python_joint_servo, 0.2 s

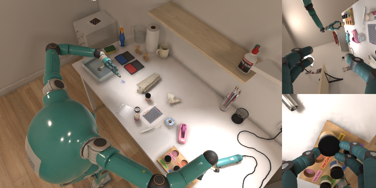R joints 90 100 -81 73 -73 78 -37, 468 -601 110, 0 0 -100, -86 -50 0, 29, tips 0 -24 144, 12 27 147, -12 17 145. L joints 72 90 -60 103 9 59 51, 468 170 258, 0 -100 0, 34 0 -94, 60, tips 0 39 145, 12 -38 146, -12 -38 147. Torso joints 401. Base. Camera 7 -601 1305, 38 42 -82, 77 -64 3
right.servo_j([1.573, 1.751, -1.408, 1.281, -1.266, 1.354, -0.648])
right.gripper.move(0.029)
right.move_thumb(0.000, -0.024, 0.144)
right.move_index(0.012, 0.027, 0.147)
right.move_middle(-0.012, 0.017, 0.145)
left.servo_j([1.252, 1.565, -1.056, 1.799, 0.165, 1.031, 0.891])
left.gripper.move(0.060)
left.move_thumb(0.000, 0.039, 0.145)
left.move_index(0.012, -0.038, 0.146)
left.move_middle(-0.012, -0.038, 0.147)
torso.move(0.401)
base.move(0.000, 0.000, 0.000)

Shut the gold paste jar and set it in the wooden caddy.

right.servo_j([1.566, 1.751, -1.409, 1.283, -1.265, 1.344, -0.647])
right.gripper.move(0.014)
right.move_thumb(0.000, -0.003, 0.136)
right.move_index(0.012, 0.003, 0.137)
right.move_middle(-0.012, 0.010, 0.143)
left.move_middle(-0.012, -0.039, 0.146)
